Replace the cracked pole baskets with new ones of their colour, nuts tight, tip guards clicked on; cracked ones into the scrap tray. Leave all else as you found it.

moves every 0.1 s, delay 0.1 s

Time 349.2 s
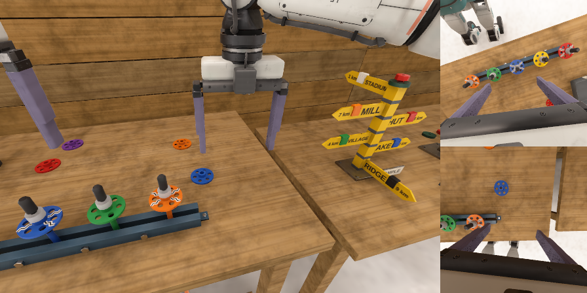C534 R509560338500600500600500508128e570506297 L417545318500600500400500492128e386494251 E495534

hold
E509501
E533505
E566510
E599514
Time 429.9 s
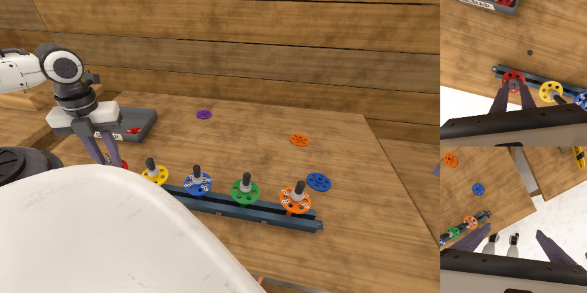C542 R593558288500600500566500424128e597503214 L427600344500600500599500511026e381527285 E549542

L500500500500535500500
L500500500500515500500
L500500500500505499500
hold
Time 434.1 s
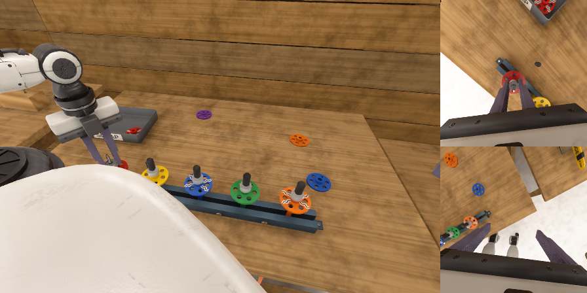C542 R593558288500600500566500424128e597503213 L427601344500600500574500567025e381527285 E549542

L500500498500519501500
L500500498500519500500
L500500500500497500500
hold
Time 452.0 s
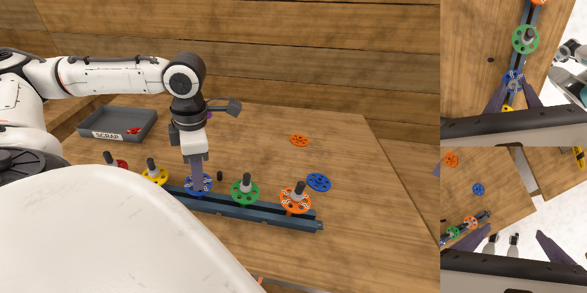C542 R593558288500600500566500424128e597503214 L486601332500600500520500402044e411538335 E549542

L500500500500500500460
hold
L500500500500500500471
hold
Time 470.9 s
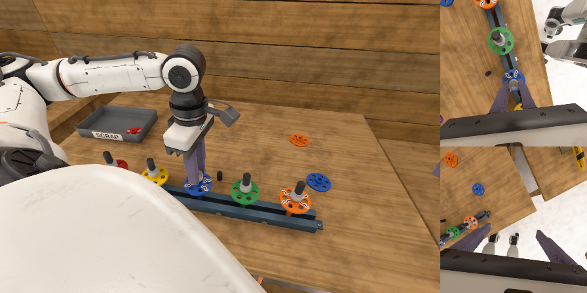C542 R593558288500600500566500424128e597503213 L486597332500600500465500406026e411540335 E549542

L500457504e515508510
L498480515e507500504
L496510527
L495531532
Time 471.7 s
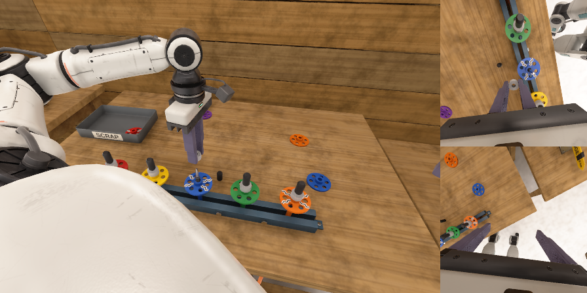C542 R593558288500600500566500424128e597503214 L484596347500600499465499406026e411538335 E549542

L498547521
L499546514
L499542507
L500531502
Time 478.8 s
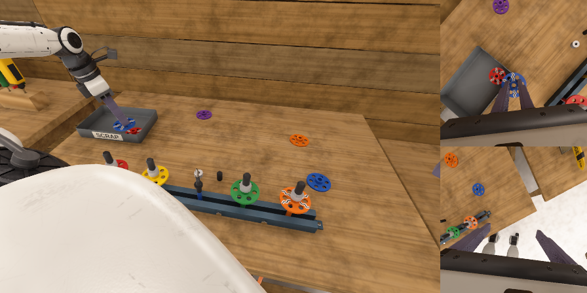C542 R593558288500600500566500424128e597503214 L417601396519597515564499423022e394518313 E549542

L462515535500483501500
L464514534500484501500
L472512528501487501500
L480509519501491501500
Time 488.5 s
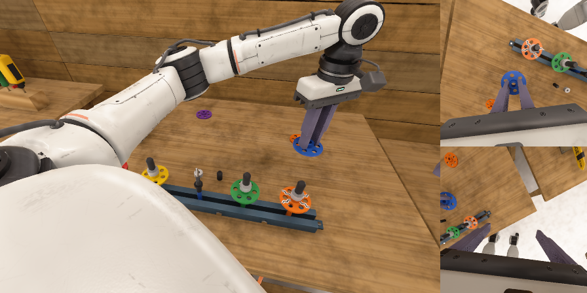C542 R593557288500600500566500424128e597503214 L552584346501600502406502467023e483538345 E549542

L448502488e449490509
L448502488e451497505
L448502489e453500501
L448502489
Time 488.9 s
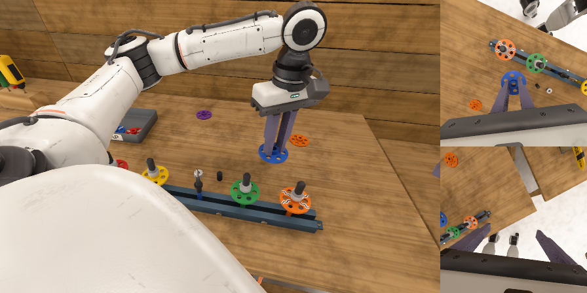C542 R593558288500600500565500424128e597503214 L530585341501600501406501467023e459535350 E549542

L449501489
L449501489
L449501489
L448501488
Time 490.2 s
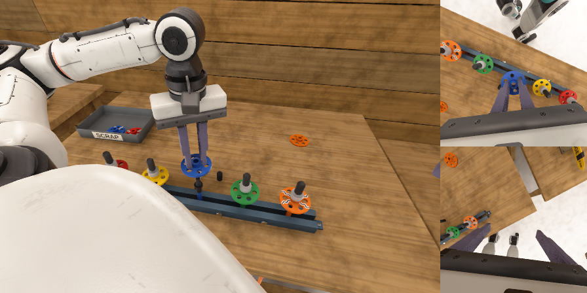C542 R593558288500600500565500424128e597503213 L486586332500600500406500467023e413536336 E549542

hold
L500507500
L500515500
L500518500
L500518500
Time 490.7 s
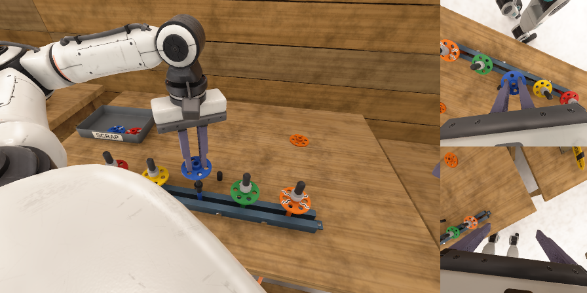C542 R593558288500600500566500424128e597503214 L486589332500600500406500467023e412536336 E549542

L500518500
L500518501
L500518500
L500517500
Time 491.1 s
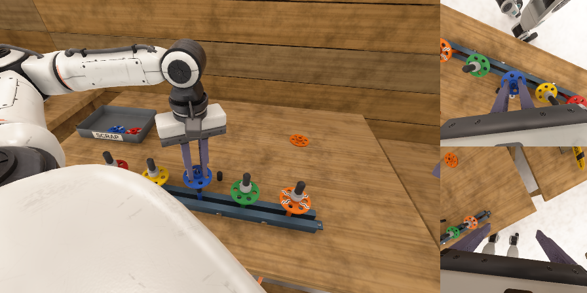C542 R593558288500600500566500424128e597503214 L486597332500600500406500467023e411537335 E549542

L500514500
L500511500
L500506500
hold
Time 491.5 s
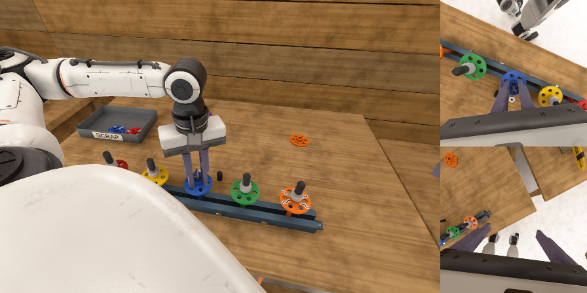C542 R593558288500600500566500424128e597503213 L486604332500600500406500467023e411538335 E549542

hold
L500500500
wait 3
L500500500500500500521
hold
hold
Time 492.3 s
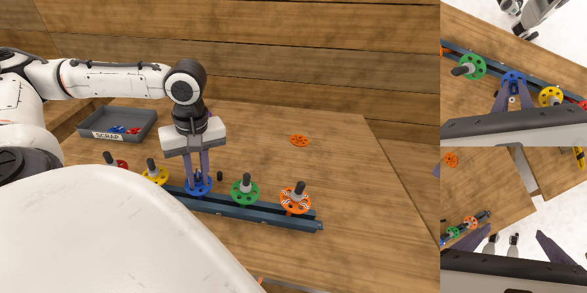C542 R593558288500600500566500424128e597503214 L486604332500600500406500467023e411538335 E549542

hold
hold
hold
L500495501500498500500
L500483502500493500500
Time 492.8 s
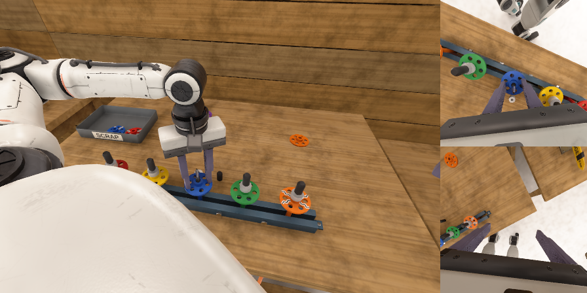C542 R593558288500600500566500424128e597503213 L486604332500600500406500467044e411538335 E549542

L499477510500485500500
L497485527500476500500
L495501539500473500500
L494520542500476500500
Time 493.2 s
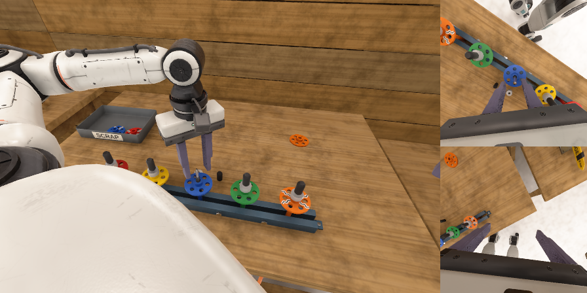C542 R593558288500600500566500424128e597503214 L485597338500600500415500447044e411537335 E549542

L495534538500480500500
L496542533500482500500
L497543525501484500500
L498536514501487500500
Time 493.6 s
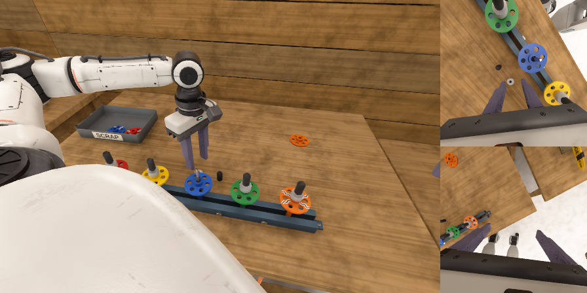C542 R593558288500600500566500424128e597503213 L483609354500600499437499422044e411538335 E549542

L499525506501491500500
L500512502
L501504500
hold
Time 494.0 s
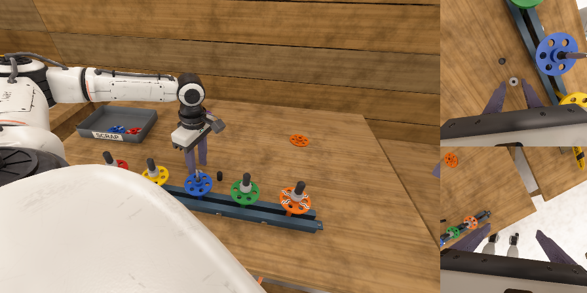C542 R593558288500600500566500424128e597503213 L483620358500600500449500414044e413540336 E549542

hold
hold
L499508500
L499516499
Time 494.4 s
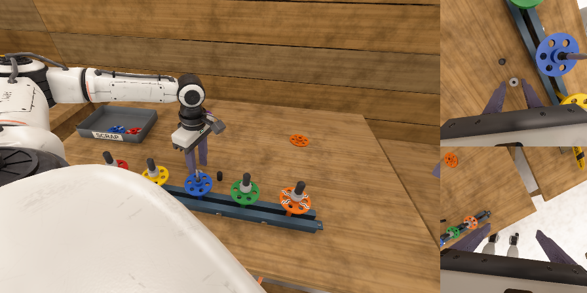C542 R593558288500600500565500424128e597503213 L483621358500600500449500414044e413540336 E549542

L500517499
L500512500
L500507500
hold
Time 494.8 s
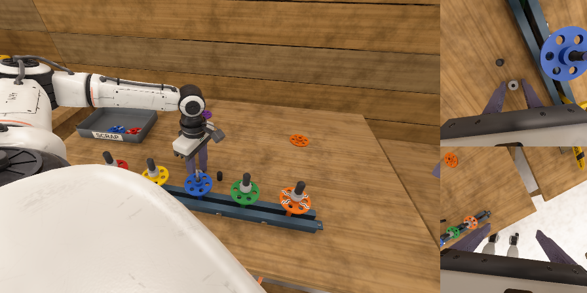C542 R593558288500600500566500424128e597503213 L483627358500600500449500414044e413541336 E549542

hold
L500499501500500500460
L500499501500500500460
L500500500500500500460
hold
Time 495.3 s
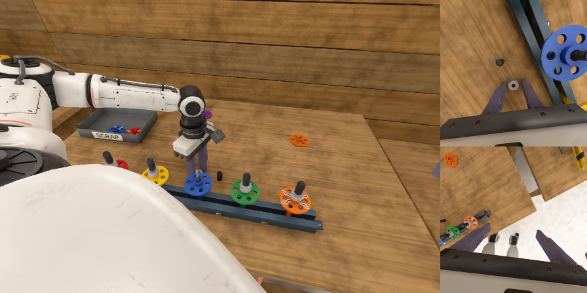C542 R593558288500600500566500424128e597503213 L483628358500600500449500414044e413541337 E549542

L500500500500500500473
hold
hold
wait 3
L500487500
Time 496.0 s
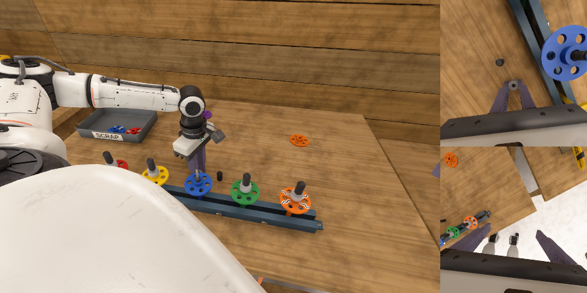C542 R593558288500600500566500424128e597503214 L483628358500600500449500414025e413541337 E549542

L500472500
L500459500
L500452499
L500449495500499500500
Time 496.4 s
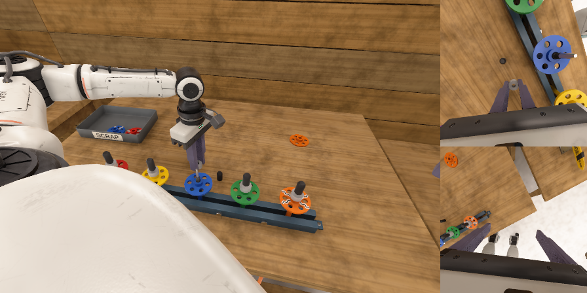C542 R593558288500600500565500424128e597503214 L483614358500600500449500414025e412539335 E549542

L501451490
L503456479500498501500
L504463469499497501500
L505474460499496500500
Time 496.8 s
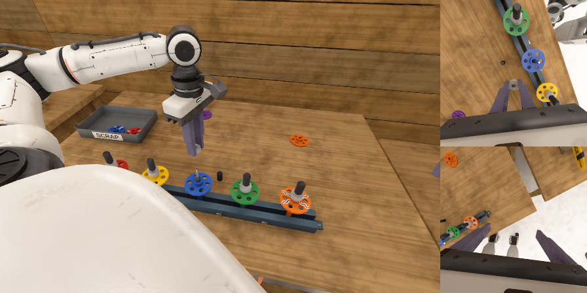C542 R593558288500600500566500424128e597503214 L484593351500600501451501413025e411537335 E549542

L506485455499495500500
L505492461499496500500
L504497472499498500500
L502500485499499500500
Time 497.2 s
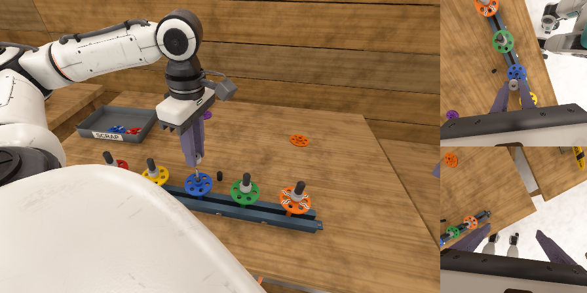C542 R593558288500600500566500424128e597503214 L485587335500600501456501410025e412536336 E549542

L501500495
L501500499
hold
hold
hold
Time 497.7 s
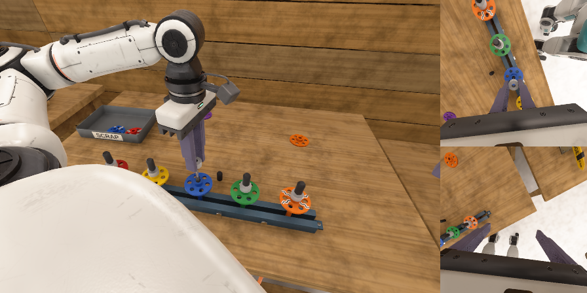C542 R593558288500600500566500424128e597503214 L486587332500600500456500410025e413537336 E549542

hold
L500508500
L500515499
L500518499
L500517500
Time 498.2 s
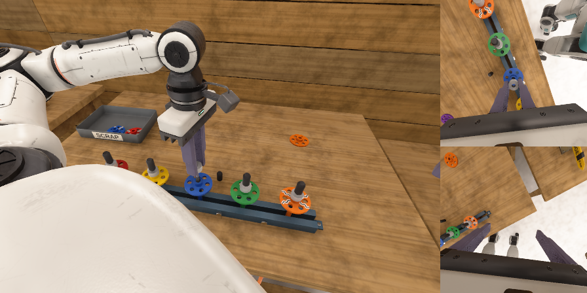C542 R593558288500600500566500424128e597503213 L486591332500600500456500410025e412537336 E549542

L500517500
L500516500
L500513500
L500510500500504500500
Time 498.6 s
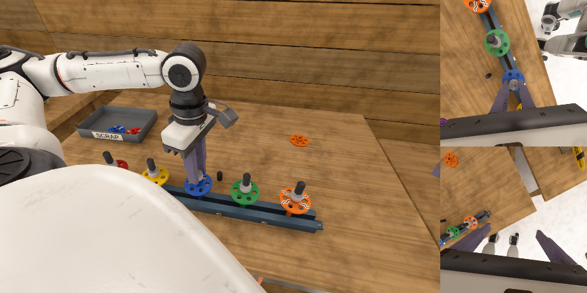C542 R593558288500600500566500424128e597503213 L486598332500600500456500410025e411537335 E549542

L500505500500524500500
L500502500500546500500
L500502500500556500500
L500502500500558500500
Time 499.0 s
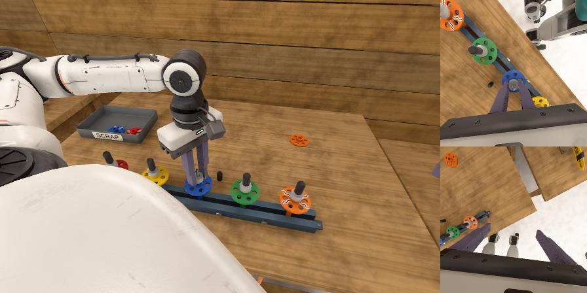C542 R593558288500600500566500424128e597503214 L486600332500600500421500439025e411538335 E549542

L500502500500559500500
L500502500500559500500
L500502500500559500500
L500502500500559500500
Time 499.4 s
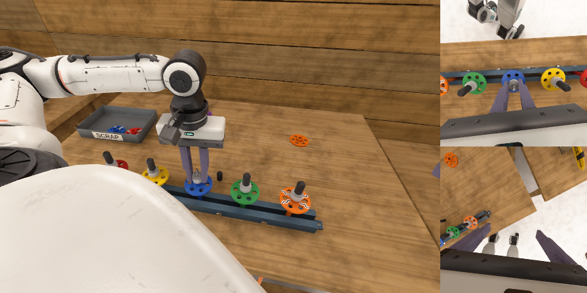C542 R593558288500600500566500424128e597503214 L486600332500600500402500522025e411538335 E549542

L500502500500558500500
L500502500500558500500
L500502500500559500500
L501502500500559500500
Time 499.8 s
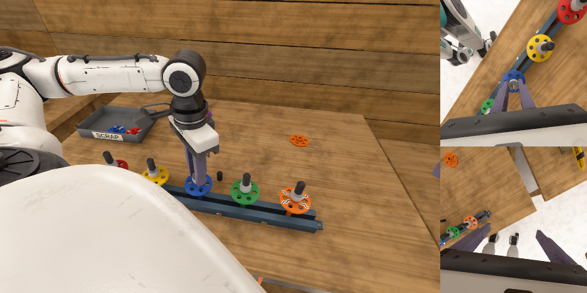C542 R593558288500600500566500424128e597503214 L486600332500600500454500589025e411538335 E549542

L501502500500559500500
L500502500500559500500
L500502500500558500500
L500502500500558500500
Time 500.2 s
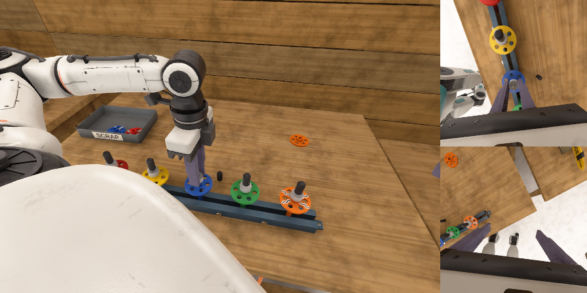C542 R593558288500600500566500424128e597503214 L486600332500600500529500596025e411538335 E549542

L500502500500559500500
L500502499500559500500
L500502499500559500500
L500502499500559500500
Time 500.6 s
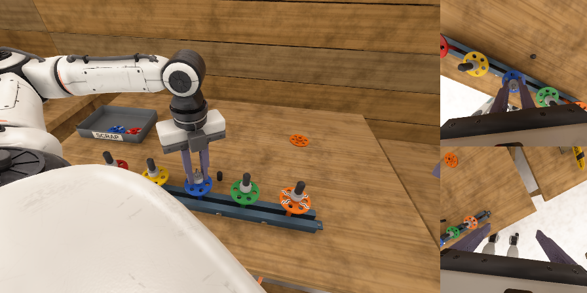C542 R593558288500600500566500424128e597503214 L486600332500600500596500528025e411538335 E549542

L500502499500558500500
L500502499500558500500
L500502499500559500500
L500502500500559500500
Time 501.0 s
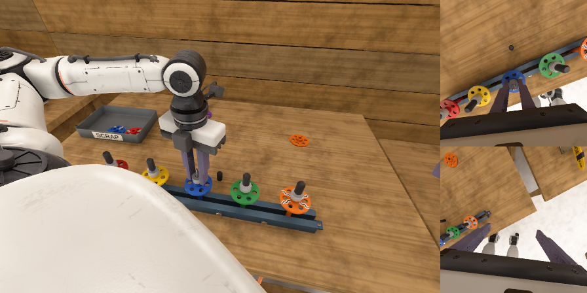C542 R593558288500600500566500424128e597503214 L486600332500600500589500454025e411538335 E549542

L500502500500559500500
L500502500500555500512
L500502500500536500500
L500502500500516500500
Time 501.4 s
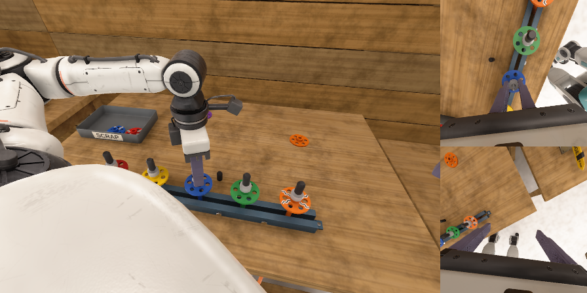C542 R593558288500600500566500424128e597503214 L486600332500600500517500401025e411538335 E549542

hold
hold
hold
hold
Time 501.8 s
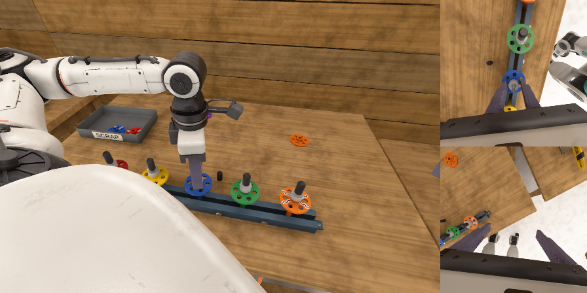C542 R593558288500600500566500424128e597503214 L486601332500600500509500400037e411538335 E549542

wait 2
L500499500500476500500
L500499500500451500500
L500500500500442500500
L500500500500442500500
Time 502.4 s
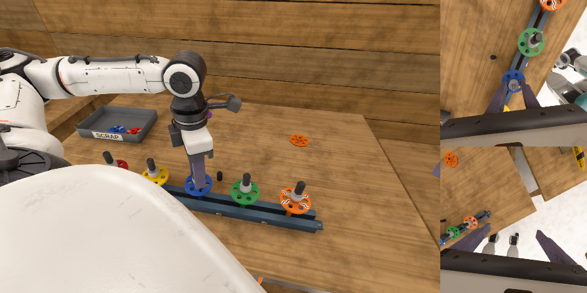C542 R593558288500600500566500424128e597503214 L486600332500600500544500410037e411538335 E549542

L500499500500442500500
L500499500500442500500
L500500500500442500500
L500500500500441500500
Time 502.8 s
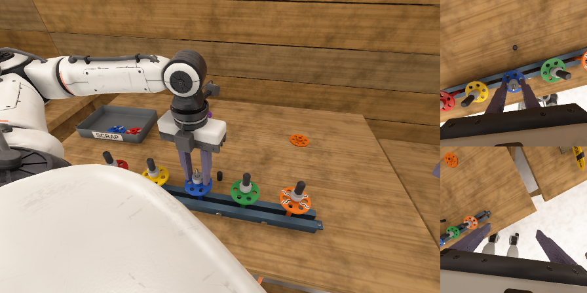C542 R593558288500600500566500424128e597503214 L486600332500600500597500476037e411538335 E549542

L500500500500441500500
L500500500500442500500
L500500500500442500500
L500500500500442500500
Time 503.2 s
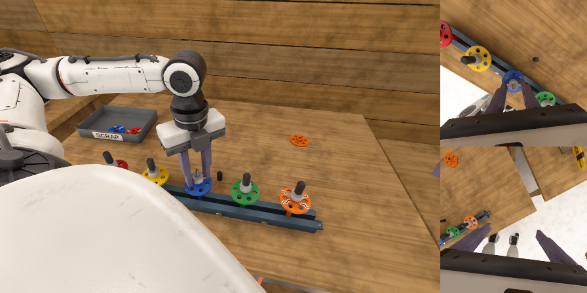C542 R593558288500600500566500424128e597503214 L486600332500600500580500560037e411538335 E549542

L500500500500441500500
L500500500500441500500
L500500500500442500500
L500500500500442500500
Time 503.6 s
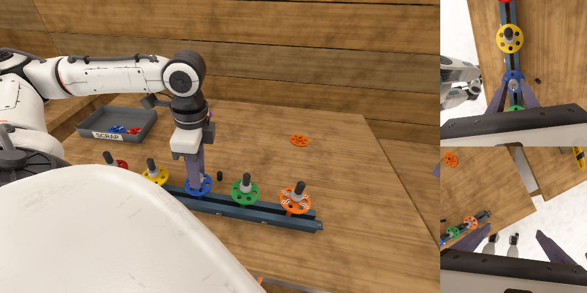C542 R593558288500600500566500424128e597503213 L486600332500600500503500600037e411538335 E549542

L500500500500442500500
L500500499500442500500
L500500499500441500500
L500500500499441500500
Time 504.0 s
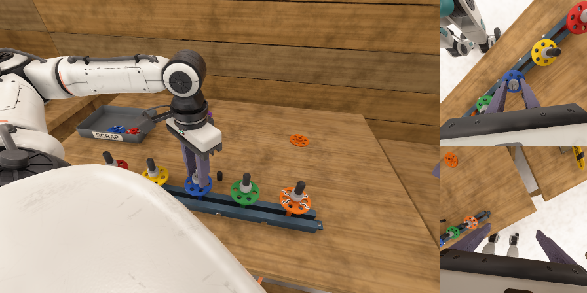C542 R593558288500600500566500424128e597503213 L486600332500600500425500566037e411538335 E549542

L500500501499442500500
L500500500500442500500
L500500500500442500500
L500500500500442500500
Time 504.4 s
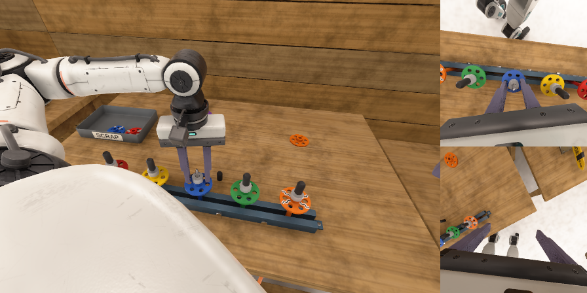C542 R593558288500600500566500424128e597503213 L486600332500600500401500484037e411538335 E549542

L500500500500441500500
L500500500500445500463
L500500500500464500500
L500500500500489500500
